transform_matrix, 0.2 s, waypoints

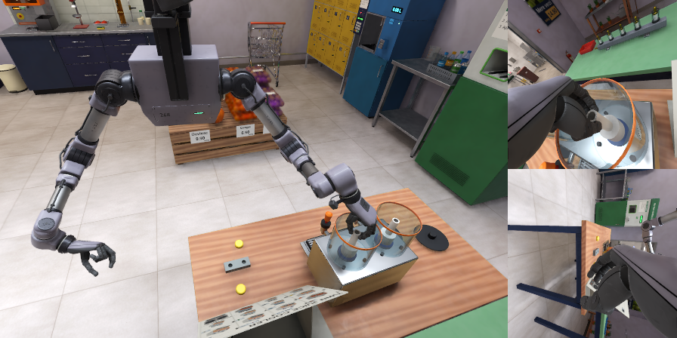R 399 -341 133, 67 38 -64, -50 87 0, 36, tips 15 21 125, 23 72 125, 5 72 126, -11 40 66, -27 38 59. L 511 558 321, 1 1 -100, -65 -76 -1, 16, tips 15 -32 124, 22 -63 125, 5 -62 125, -12 -43 56, -28 -40 50. Base. Camera 969 100 1038, -75 15 -64, 17 99 3
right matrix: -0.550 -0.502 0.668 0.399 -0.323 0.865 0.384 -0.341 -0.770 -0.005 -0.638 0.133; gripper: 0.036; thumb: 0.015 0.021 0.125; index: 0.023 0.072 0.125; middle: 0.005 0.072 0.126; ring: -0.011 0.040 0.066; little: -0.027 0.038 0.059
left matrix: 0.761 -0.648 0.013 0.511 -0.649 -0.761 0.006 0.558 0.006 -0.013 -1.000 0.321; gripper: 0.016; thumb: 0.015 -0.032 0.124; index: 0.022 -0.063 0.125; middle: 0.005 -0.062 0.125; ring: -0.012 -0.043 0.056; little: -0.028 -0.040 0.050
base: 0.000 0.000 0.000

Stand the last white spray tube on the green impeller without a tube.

right matrix: -0.546 -0.504 0.669 0.399 -0.321 0.864 0.388 -0.341 -0.774 -0.003 -0.634 0.134; gripper: 0.037; index: 0.023 0.073 0.126
left matrix: 0.761 -0.648 0.002 0.511 -0.648 -0.761 -0.001 0.558 0.002 0.000 -1.000 0.316; gripper: 0.001; thumb: 0.018 -0.055 0.116; index: 0.021 -0.050 0.121; middle: 0.005 -0.051 0.120; little: -0.027 -0.040 0.051
